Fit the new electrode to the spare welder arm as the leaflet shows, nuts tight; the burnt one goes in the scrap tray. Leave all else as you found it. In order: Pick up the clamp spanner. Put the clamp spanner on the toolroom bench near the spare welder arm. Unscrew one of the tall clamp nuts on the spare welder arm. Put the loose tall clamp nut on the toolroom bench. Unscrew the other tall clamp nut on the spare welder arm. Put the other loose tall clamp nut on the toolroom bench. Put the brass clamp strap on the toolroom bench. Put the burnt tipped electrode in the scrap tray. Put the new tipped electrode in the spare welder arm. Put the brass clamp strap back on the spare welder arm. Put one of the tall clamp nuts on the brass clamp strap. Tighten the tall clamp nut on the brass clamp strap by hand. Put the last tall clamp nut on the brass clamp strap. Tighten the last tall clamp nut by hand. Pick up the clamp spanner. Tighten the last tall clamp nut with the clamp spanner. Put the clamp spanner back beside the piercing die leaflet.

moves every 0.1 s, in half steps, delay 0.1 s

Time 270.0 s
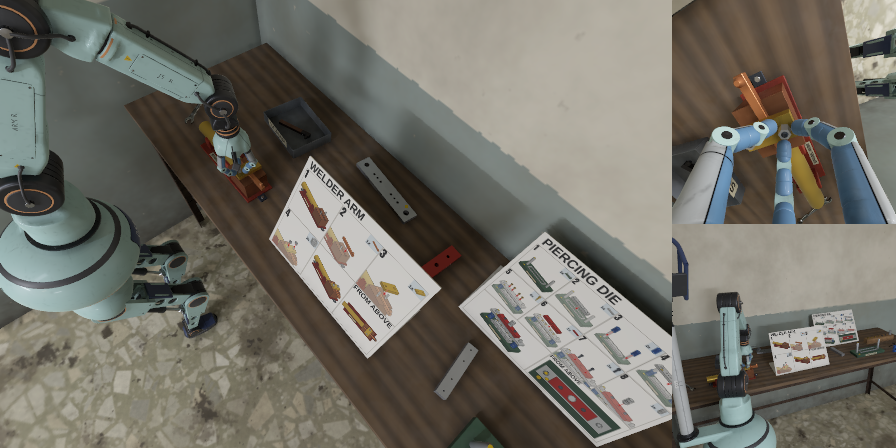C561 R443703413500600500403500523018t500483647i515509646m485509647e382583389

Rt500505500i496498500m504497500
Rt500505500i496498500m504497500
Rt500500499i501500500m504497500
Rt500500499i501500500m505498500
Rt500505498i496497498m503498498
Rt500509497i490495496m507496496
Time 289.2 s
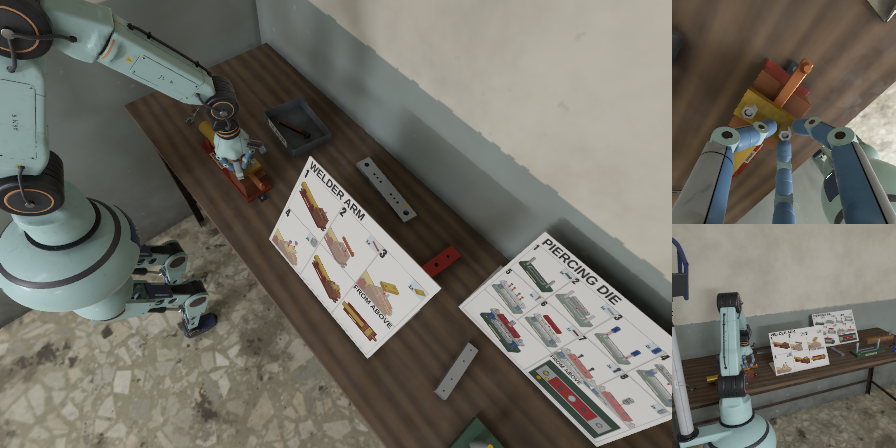C561 R443703412500600500431500427021t500481647i516510647m484509647e382583389

R500500500500422500500
R500500500500392500500
R500500500500386500500
R500500500501384502500
R500500500501382502500
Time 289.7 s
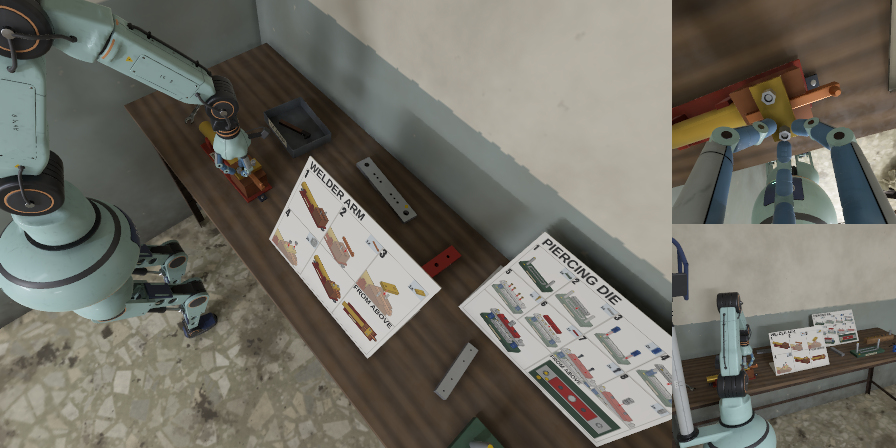C561 R443703412500600500505500400021t500481647i516509647m484510647e382583390

R500500500502382499500
R500500500502382499500
R500500500500382500500m501500500
R503500501500384500500m503500499
R503500501501384502500
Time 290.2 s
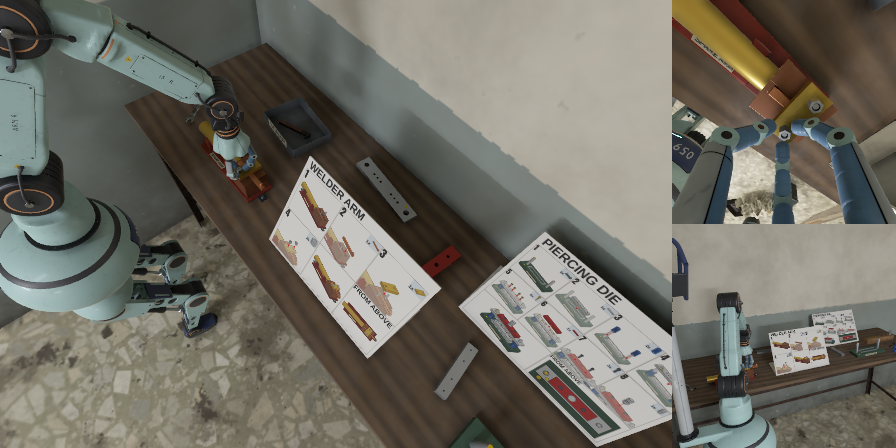C561 R443703412500600500591500459023t500481647i516509647m479506647e382583390

R503502501501384502500m504502499
R500500500502384499500m501500500
R498500501502382499500t500500499
R500500500500382500500
R500500500500384500500
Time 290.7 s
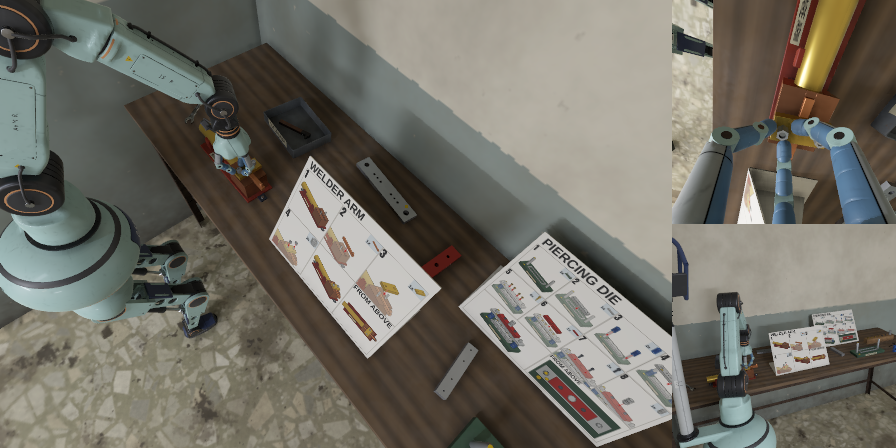C561 R443703413500600500585500553021t500481647i516509647m484509647e382583390

R500500500500384500500
R500500500500384500500
R500500500500384500500
R500500500500382500500
R500500500500382500500
